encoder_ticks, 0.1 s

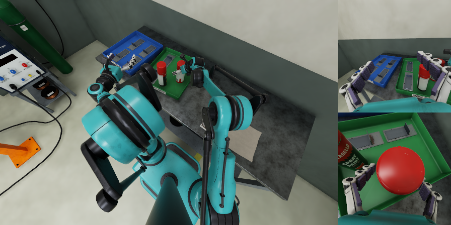R joints -41 50 122 18 56 150, 585 398 99, 25 56 -79, 91 -41 0, 102. L joints 85 -7 137 85 60 98, 286 567 339, 90 43 -7, 44 -89 11, 116. Torso joints 152. Camera 20 42 786, 33 27 -91, 63 -77 0
1577,2622,3432,2252,2682,3754,102,3016,1968,3610,3021,2725,3167,116,152

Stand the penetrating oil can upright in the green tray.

1578,2619,3430,2252,2683,3753,102,3016,1967,3610,3021,2726,3167,116,152
